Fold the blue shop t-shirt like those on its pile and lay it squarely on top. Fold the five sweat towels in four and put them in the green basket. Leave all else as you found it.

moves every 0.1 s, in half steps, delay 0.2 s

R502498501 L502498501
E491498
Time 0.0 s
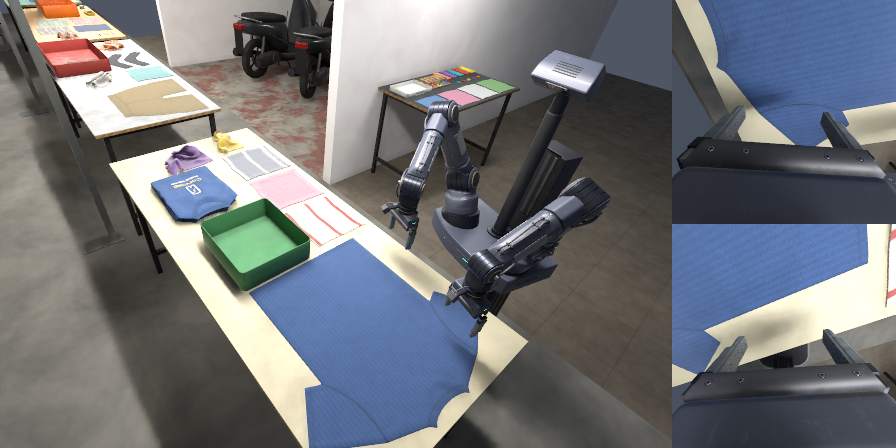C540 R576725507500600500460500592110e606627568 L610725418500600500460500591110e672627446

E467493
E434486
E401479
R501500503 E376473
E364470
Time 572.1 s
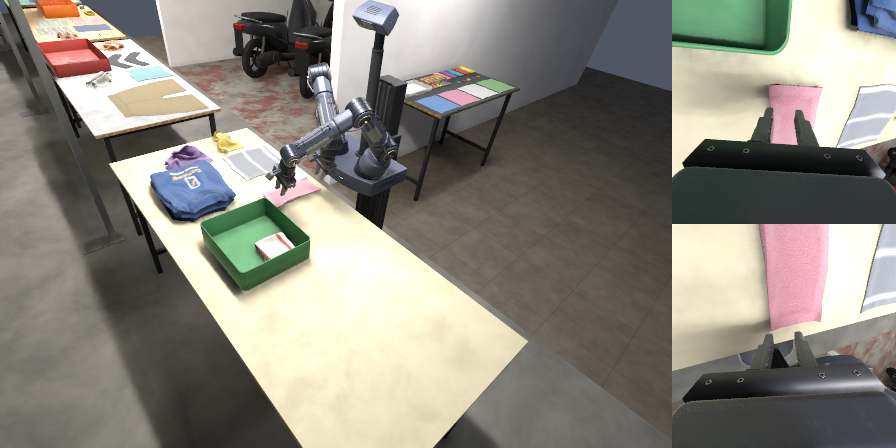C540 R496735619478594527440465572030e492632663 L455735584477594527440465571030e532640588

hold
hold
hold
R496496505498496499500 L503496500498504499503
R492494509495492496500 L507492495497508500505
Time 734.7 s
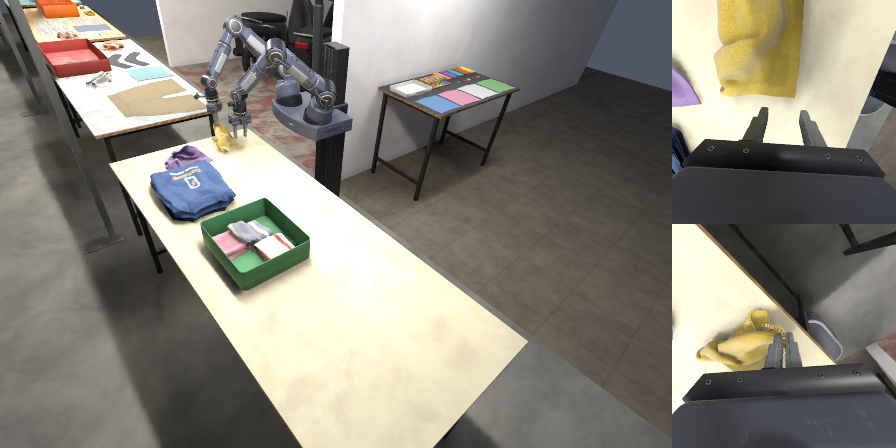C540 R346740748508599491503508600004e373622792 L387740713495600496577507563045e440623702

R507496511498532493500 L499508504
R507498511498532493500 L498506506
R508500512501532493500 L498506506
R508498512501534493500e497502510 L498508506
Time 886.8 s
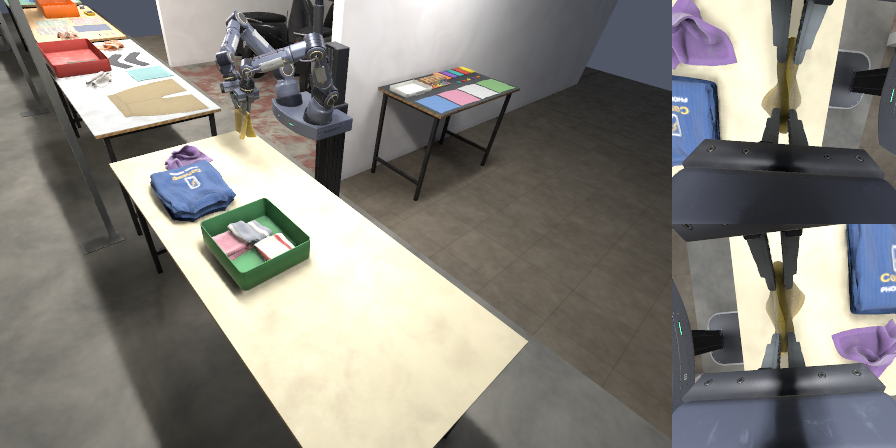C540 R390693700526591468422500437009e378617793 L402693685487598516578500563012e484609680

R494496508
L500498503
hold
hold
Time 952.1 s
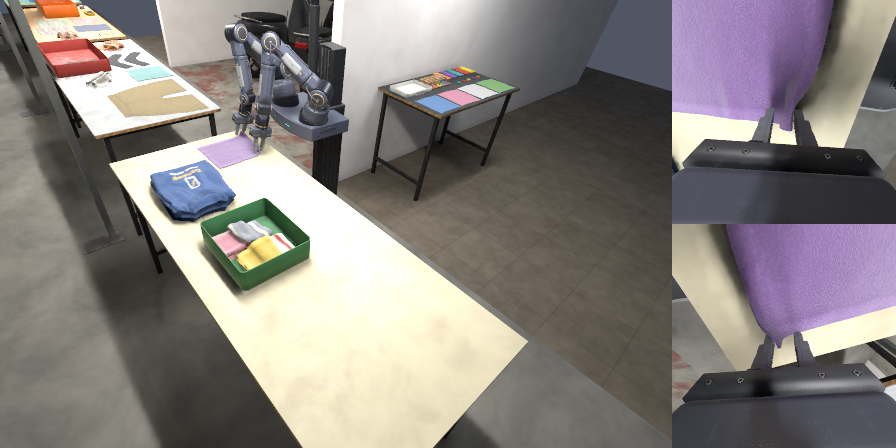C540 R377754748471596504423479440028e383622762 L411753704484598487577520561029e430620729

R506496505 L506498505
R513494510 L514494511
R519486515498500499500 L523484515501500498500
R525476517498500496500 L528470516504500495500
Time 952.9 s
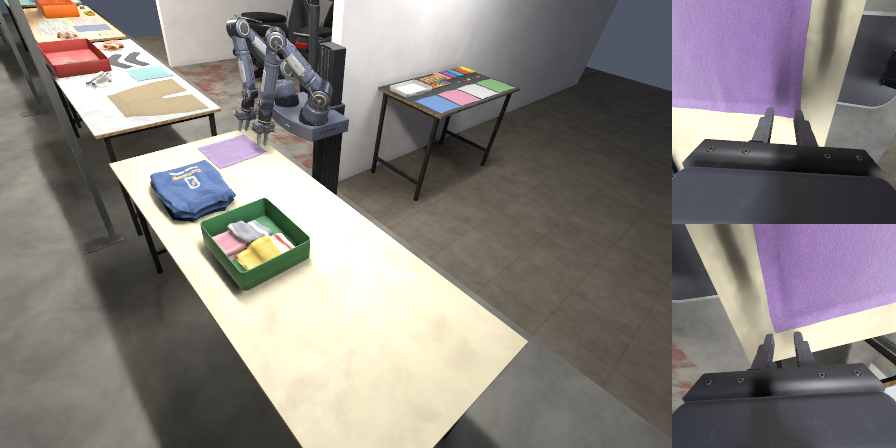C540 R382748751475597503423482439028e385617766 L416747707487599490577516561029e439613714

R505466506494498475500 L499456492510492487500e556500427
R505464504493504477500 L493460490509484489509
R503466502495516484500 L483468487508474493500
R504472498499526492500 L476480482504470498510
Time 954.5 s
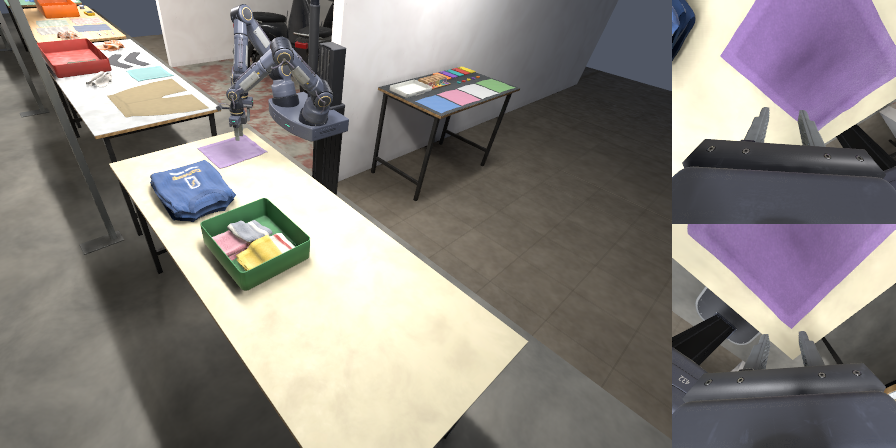C540 R385731747500600500400500501041e386607790 L390729688500600500512500599042e449617684

R513498483500530500500 L450502487500468500500
R513498480500532500503 L449504491499466502500
R513498480500532500500 L446506494499466502500
R516500479500530500500 L447506497499466502503
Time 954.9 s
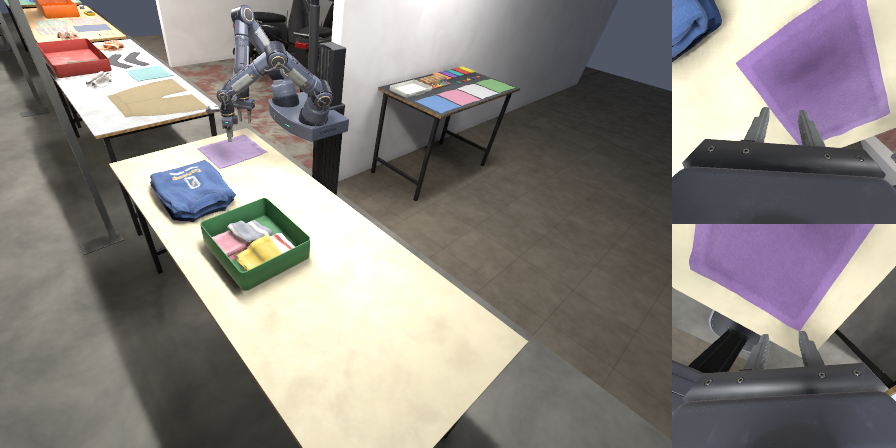C540 R388731743500600500403500524041e388607785 L379729684501600500487500599042e442622686

R516500479500530500500 L448506498500466500500
R516500479500532500500 L453506499500466500500
R517500478499532502500 L454506500499466502500
R518502476499530502500 L458508503499468502500
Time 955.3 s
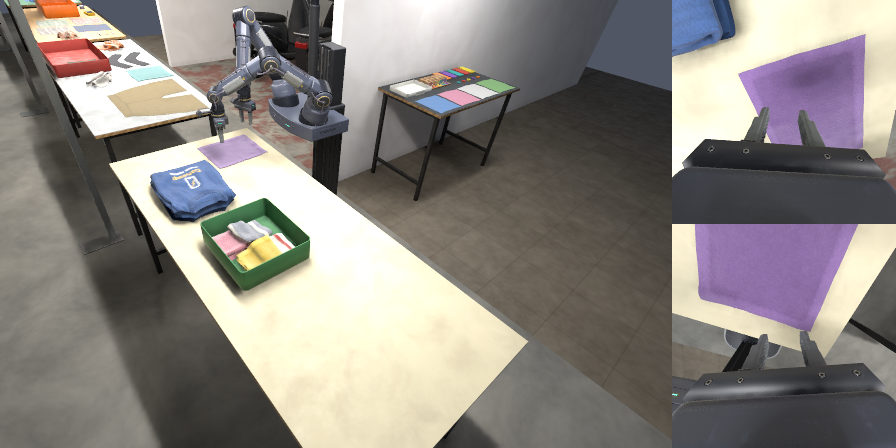C540 R390731739500600500410500543044e390606780 L369730683501600500465500594042e434628689

R518506473500530500500 L459510504502468501500
R519510472500528500500 L464512505502468501500
R514510478500522500500 L475508506499476502500
R511506489498514499500 L485506506499486502500
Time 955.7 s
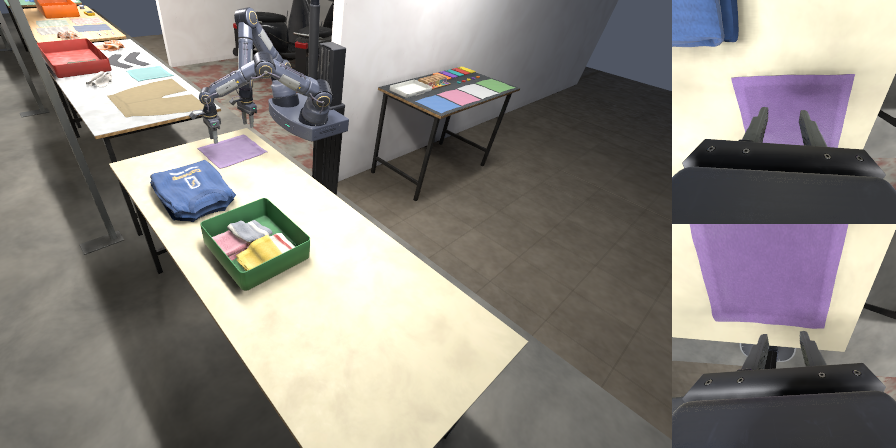C540 R394733733500600500424500565044e394607774 L358733683500600501440500580045e427636692

R506500495498506499500 L495502504500494500500
R503500500500502500500 L500500500500498500500
hold
hold
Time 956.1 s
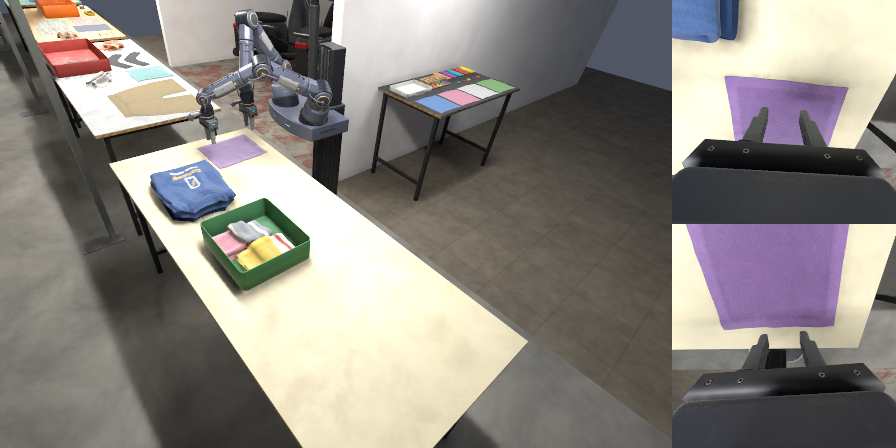C540 R396734730500600500430500572044e396608770 L355734684500600500433500574045e424639694

R502498501
hold
R503502500 L502502501
R504510498 L499508502
R504522495 L497520500
R504532495 L493532500500498500500
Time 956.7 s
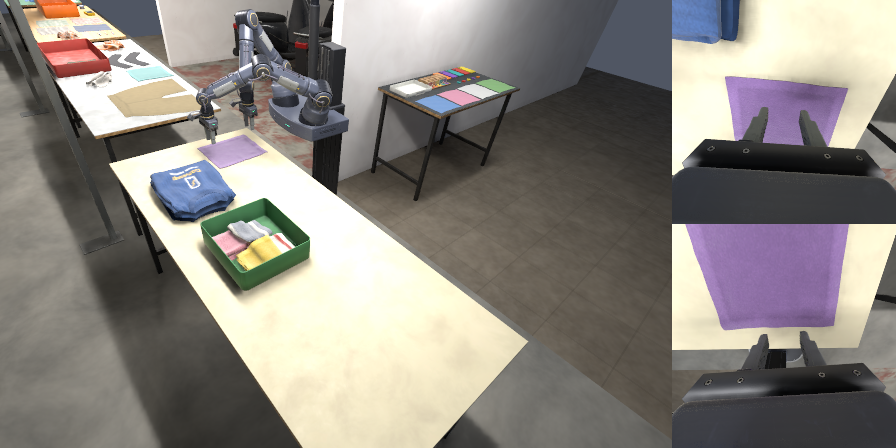C540 R396734730500600500430500572044e396608770 L355734684500600500433500574045e424639694

R505542494500502500500 L491540498
R506548492 L490544500500498500500
R506544492500502500500 L492542501
R505534494 L493534502
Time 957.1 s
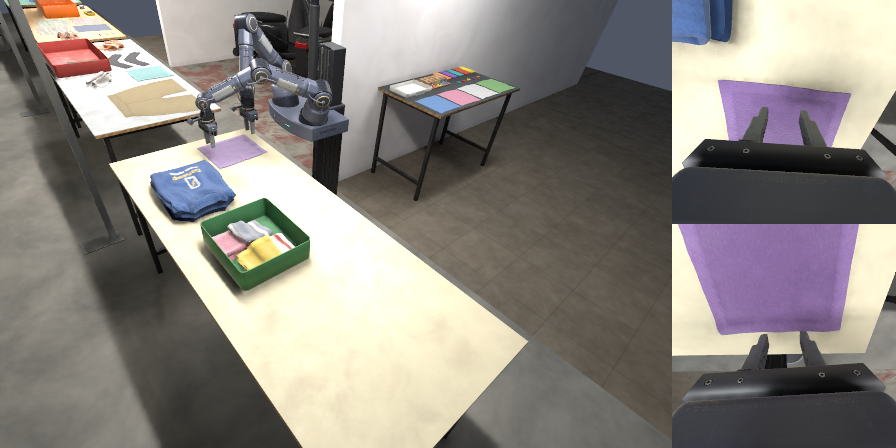C540 R397741729500600500431500572044e395612763 L353741684500600500432500574045e421644694

R502520497 L497518500
L500506500
hold
R502498501
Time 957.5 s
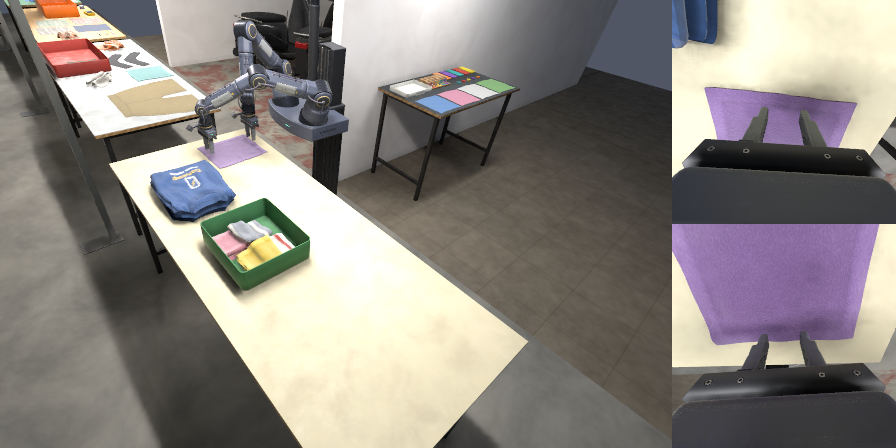C540 R397749727500600500431500573044e396617756 L351748684500600500432500573045e419651695

hold
R502504501 L502502501
R502510501 L502508501
R502514501 L502514501
R503516500 L502516501
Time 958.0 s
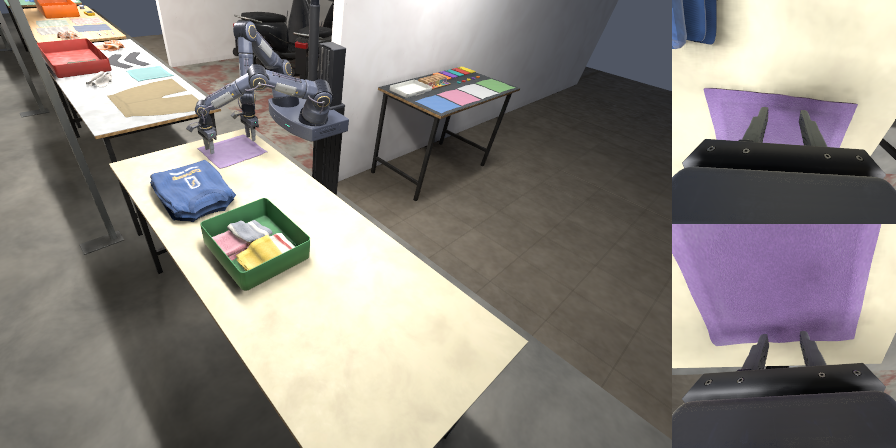C540 R397749727500600500431500573044e396617756 L351749684500600500432500573045e419651695

R502518501 L502516501
R502518501 L502518501
R500516500 L503518500
R503516500 L503516500
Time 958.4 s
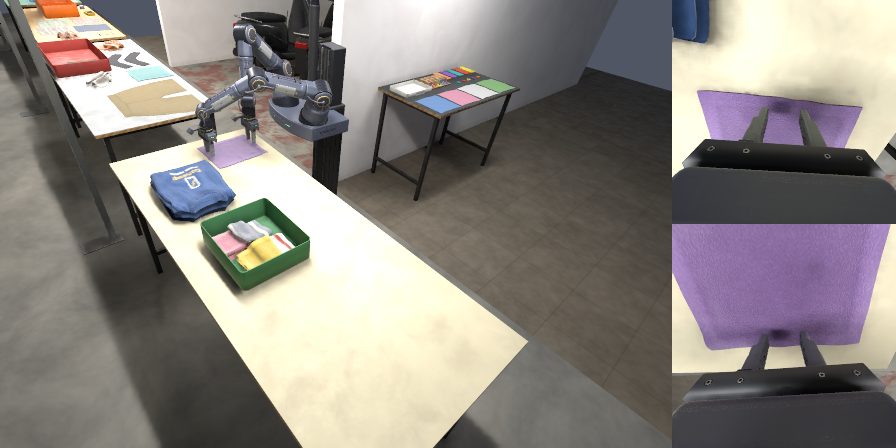C540 R397753727500600500431500573044e396620753 L351753684500600500432500573045e418653695

R502512501 L502512501
R502512501 L502512501
R500510500 L502510501
R502508501499500502497 L502508501
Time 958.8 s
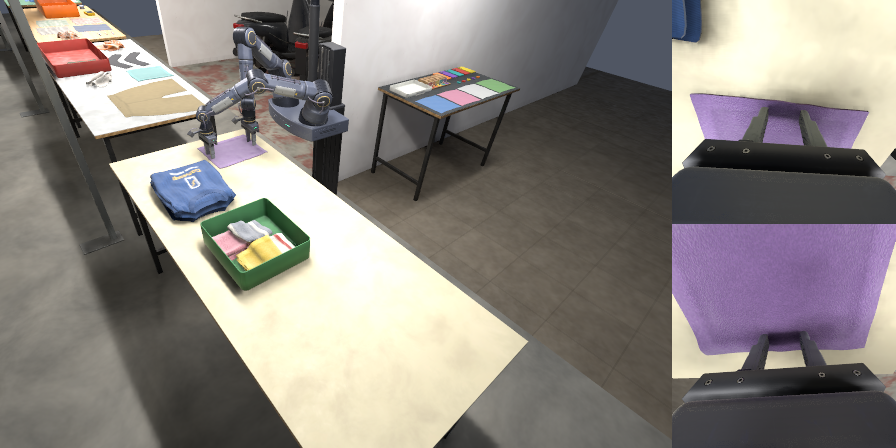C540 R397756727500600500431500573044e396622750 L351756684500600500432500573045e417656694

R502506501 L502504501500498500497
L502504501500498500496
L502504501500500500509
hold
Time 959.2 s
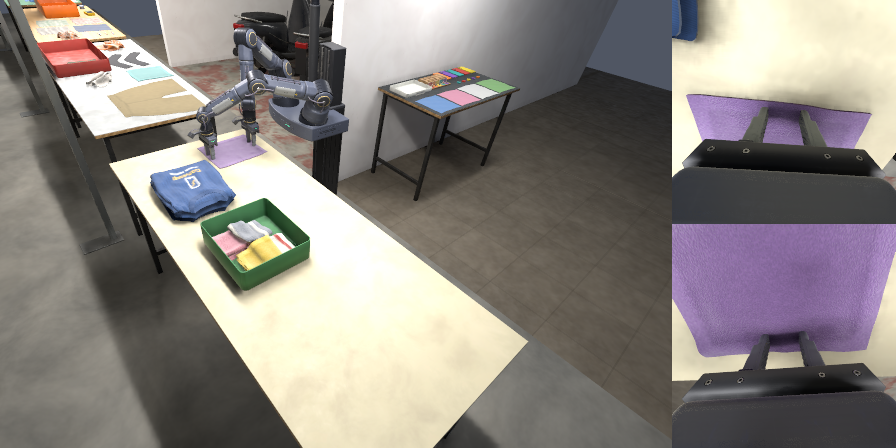C540 R397757727500600500431500573042e396623749 L351757684500600500431500573045e417657694

hold
hold
hold
hold
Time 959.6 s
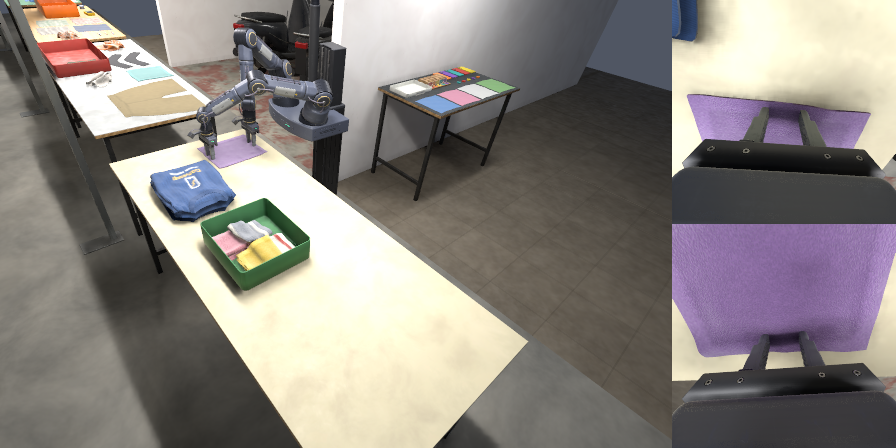C540 R397757727500600500431500573042e396623749 L351757684500600500432500573043e417657695

R502506501500500500497 L503502502500500500497
hold
hold
hold
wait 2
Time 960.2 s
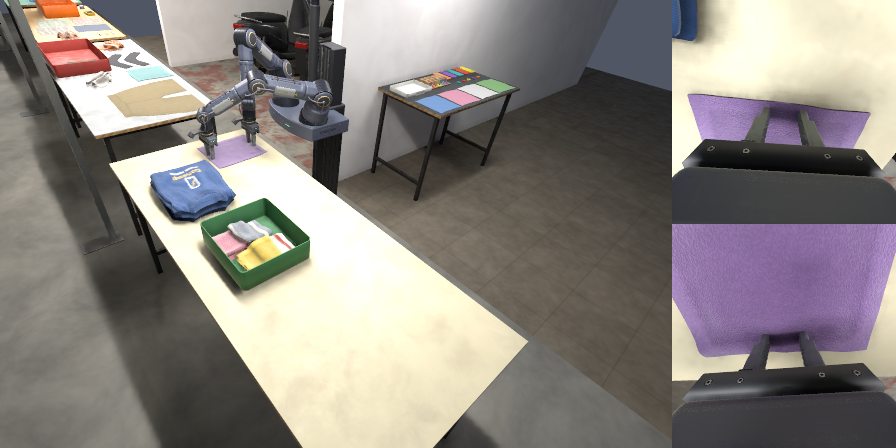C540 R397757727500600500431500573042e396623749 L351757684500600500432500573041e417657695

R502506501500500500496 L503504500500500500495
hold
hold
hold
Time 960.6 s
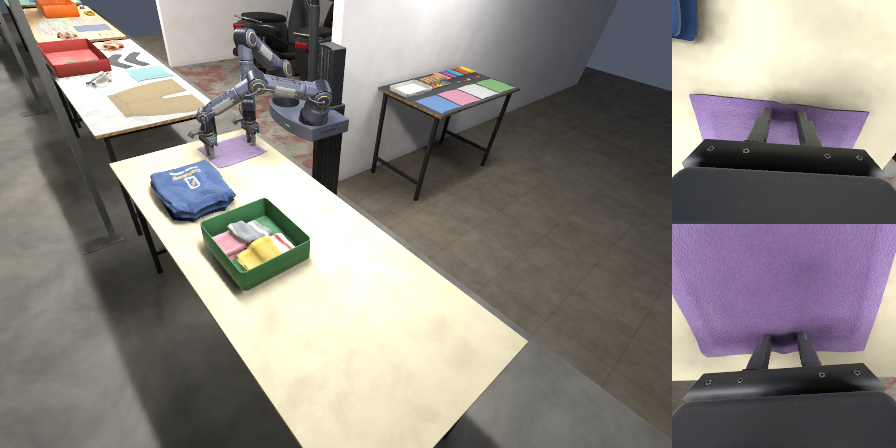C540 R397757727500600500431500573036e396623749 L351757684500600500431500573036e417657694

R500506503500500500496 L502502501500500500497
hold
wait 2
R502506501500500500496 L503504502500500500496
hold
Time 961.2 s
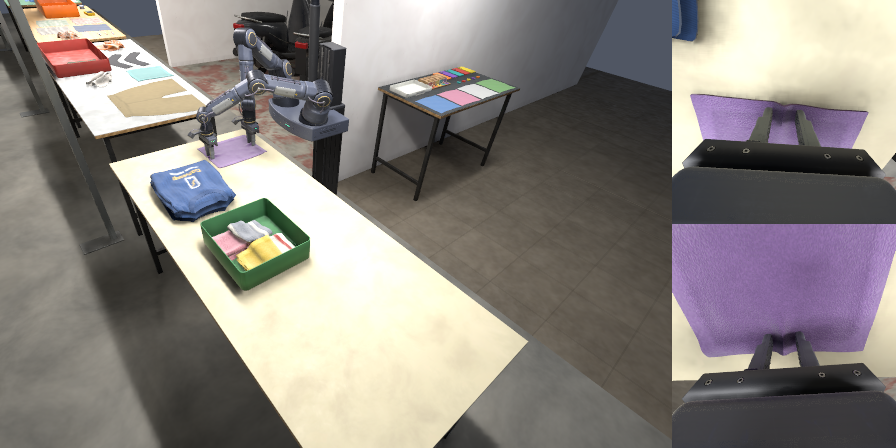C540 R397757727500600499431500573033e396623749 L351757684500600500431500573033e417657694

hold
hold
R500506503500500500495 L504504501500500500495
hold
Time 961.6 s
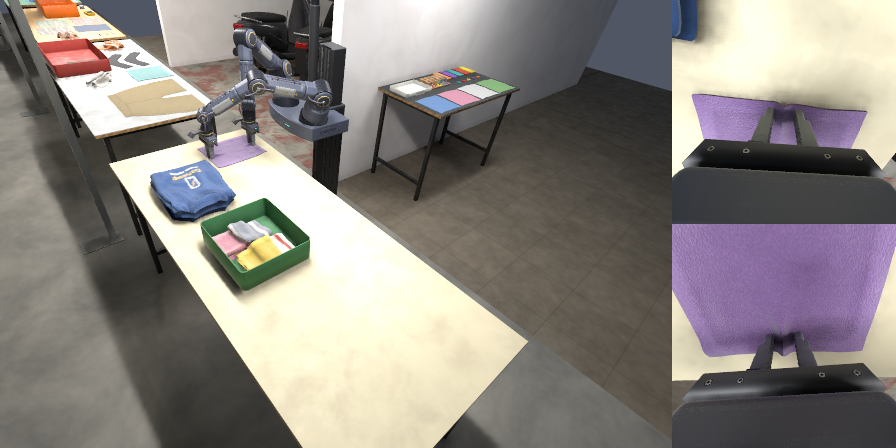C540 R397757727500600499431500573029e396623749 L351757684500600500431500573029e417657694

hold
hold
R502506501502502501496 L503504502501500498497
hold
R503506502500500500500
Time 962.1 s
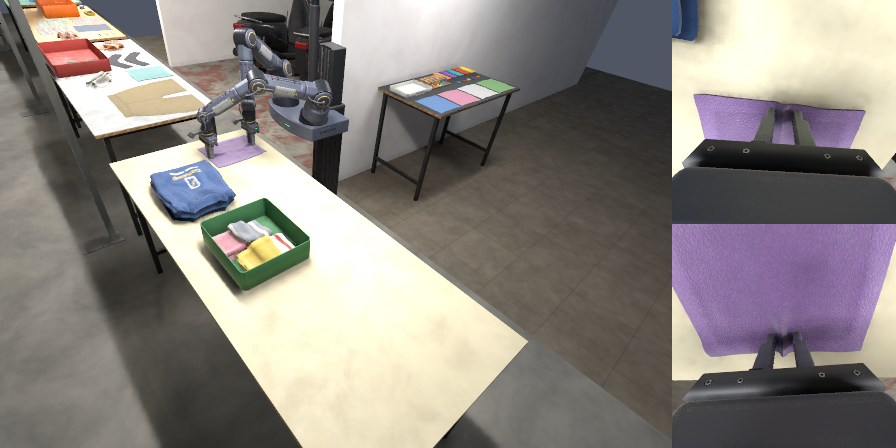C540 R397757727500600499431501573025e396623749 L351757684499600500431499573025e417657694

hold
R502506501500500500497 L502504501500502500496
hold
hold
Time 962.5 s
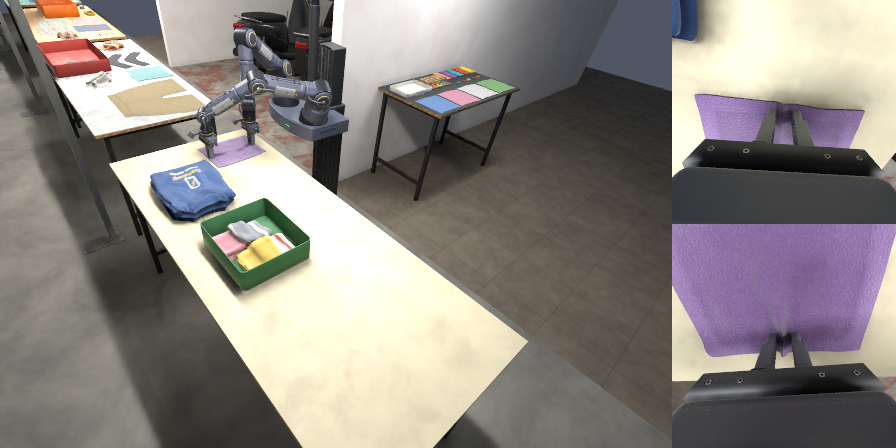C540 R397757727500600500432500573021e396623749 L351757684500600500431500573022e417657694

hold
R502506504500500500495 L504504501498500499496
hold
L503504502500500500500
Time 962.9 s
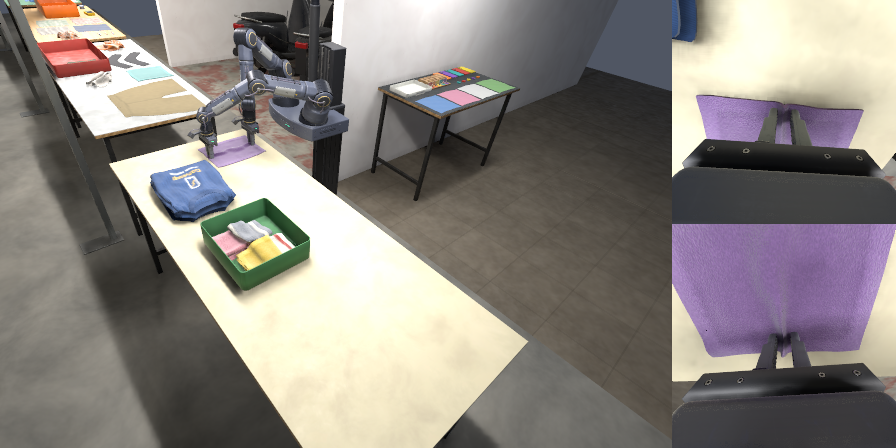C540 R397757727500600500432500573018e396623749 L351757684500600500432499573018e417657694

hold
hold
R502506504501500498496 L503504502500500500496
hold
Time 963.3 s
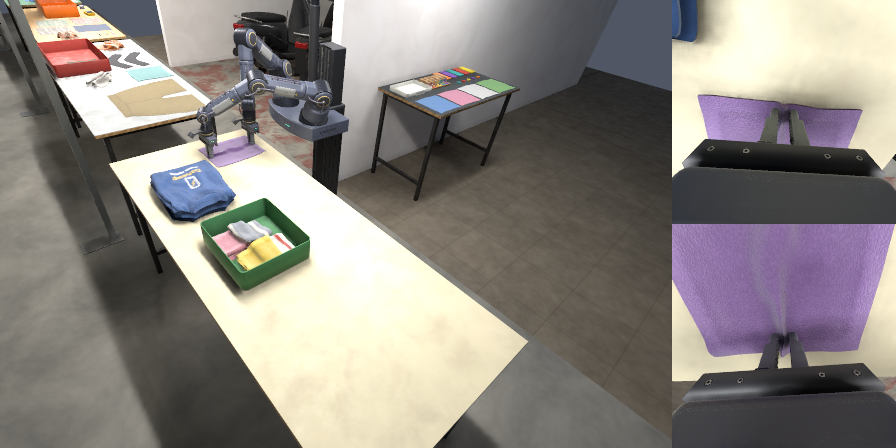C540 R397757727500600499432500573014e396623749 L351757684500600500432500573015e417657694

hold
R502506501502500501497 L504504501501500498497
R502506501502500501497
hold
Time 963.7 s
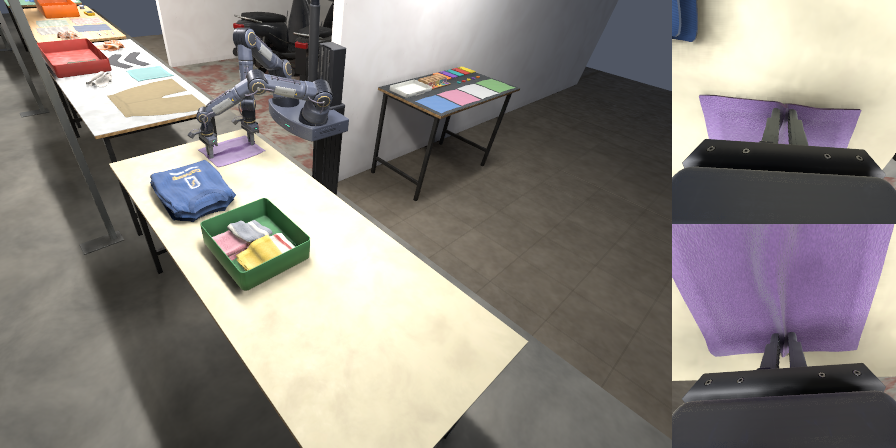C540 R397757727500600499432501573011e395623749 L351757684499600500432500573011e417657694

R500506503500500500497 L503504502500500500497
R500506503500500500497
hold
hold
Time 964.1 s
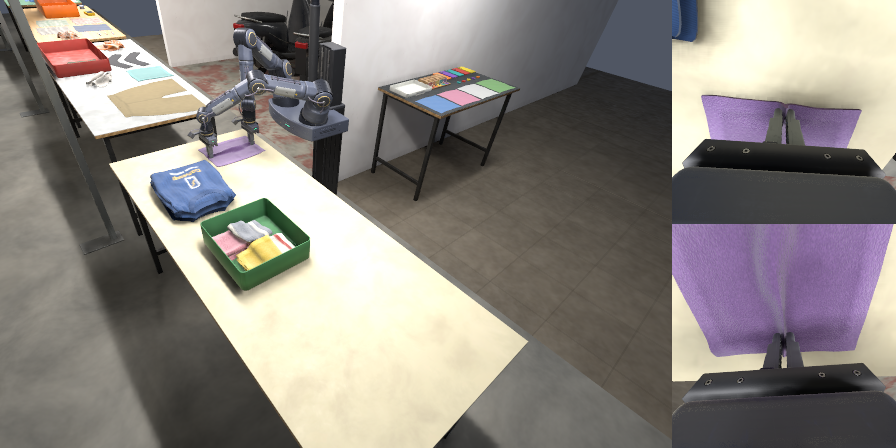C540 R397757727500600500432500573006e396623749 L351757684500600500432500573005e417657694

hold
L503504502498500499490
hold
hold
hold
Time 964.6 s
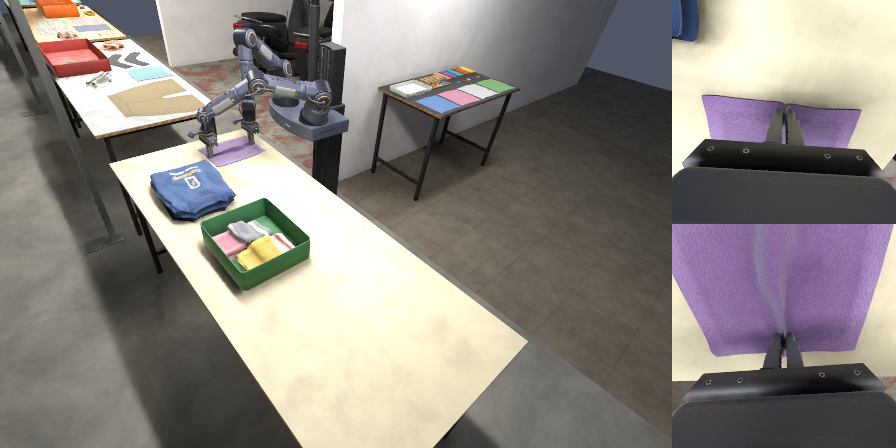C540 R397757727500600500432500573006e396623749 L351757684500600500432500573005e417657694

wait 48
R502502504 L503498502503500500500
R502494504502500501500 L503490502
R502482504503500502500 L502478504502500501500
R502468504503500502490 L501466506502502504500
R502456504502502504500 L501456506504502505500
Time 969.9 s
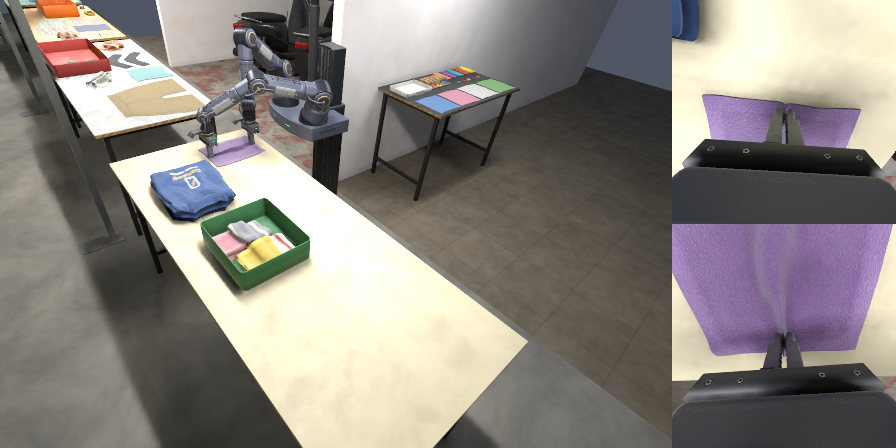C540 R397757727500600500432500573006e396623749 L351757684500600501432499573005e417656694

R502452504504502505500 L501450506505502504500
R502450504505502504500 L501448506
R504452505505502504500 L500450507505502504500
R502452507508502506500 L498450509508502506500
